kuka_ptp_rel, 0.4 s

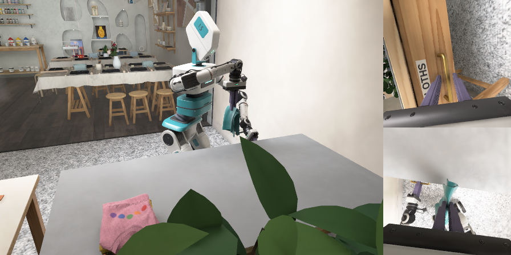R joints 111 43 -89 107 109 -100 105, 414 -182 1002, 0 0 -100, -64 -77 0, 9. L joints 48 24 -90 81 -5 -24 -20, 568 -34 662, 65 -55 -53, -41 34 -85, 35. Torso joints 290. Base. Camera 957 -1551 1478, -48 79 -38, 85 52 0

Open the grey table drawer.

R: GRIP(4.8)
L: PTP_REL {A1 -0.09, A2 -0.73, A3 0.09, A4 -1.18, A5 -0.09, A6 0.44, A7 0.00}
